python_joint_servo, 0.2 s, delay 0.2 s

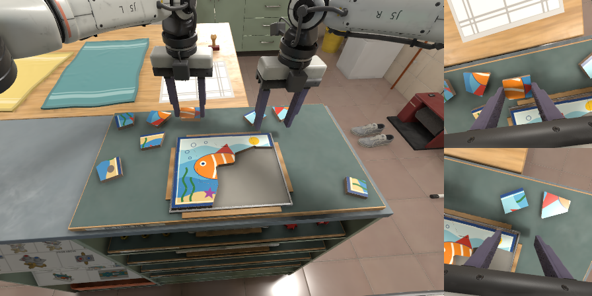R joints 104 34 -105 84 -75 81 43, 525 -171 69, -1 6 -100, 8 -100 -6, 72. L joints 102 1 -112 48 -68 84 38, 587 44 69, 1 2 -100, -8 -100 -2, 58. Torso joints 352. Base. Head -5 50. Camera 147 -6 436, 64 -5 -77, -8 -100 0
right.servo_j([1.812, 0.585, -1.840, 1.466, -1.313, 1.421, 0.759])
right.gripper.move(0.072)
left.servo_j([1.787, 0.024, -1.947, 0.840, -1.178, 1.459, 0.668])
left.gripper.move(0.058)
torso.move(0.352)
base.move(0.000, 0.000, 0.000)
head.move(-0.084, 0.879)

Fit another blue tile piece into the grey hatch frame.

right.servo_j([1.762, 0.507, -1.838, 1.087, -1.324, 1.487, 0.454])
left.servo_j([1.862, 0.105, -1.893, 1.322, -1.259, 1.396, 0.391])
left.gripper.move(0.056)
head.move(-0.086, 0.877)
